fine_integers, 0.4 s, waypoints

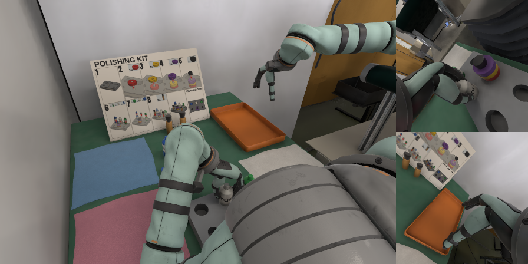R 576 -62 210, 0 0 -100, 100 0 0, 81, tips 13 -10 103, 18 89 104, 3 90 105. L 335 162 68, 0 -2 -100, 3 100 -2, 27, tips 13 -18 105, 18 -57 105, 3 -58 105. Base. Camera -11 349 532, 78 -25 -58, -30 -95 0
57638,-6153,21002,-22201,-22209,36,8060,1259,-1032,10331,1784,8896,10429,338,8961,10529,33466,16211,6793,500,31373,-324,2748,1277,-1763,10461,1825,-5709,10540,337,-5832,10528,0,0,0

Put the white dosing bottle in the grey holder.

57634,-6159,20996,-22204,-22212,18,8060,1258,-1031,10331,1784,8896,10429,337,8961,10529,33463,16215,6797,501,31372,-326,3581,1281,-1279,10459,1768,-6357,10553,314,-6384,10540,0,0,0
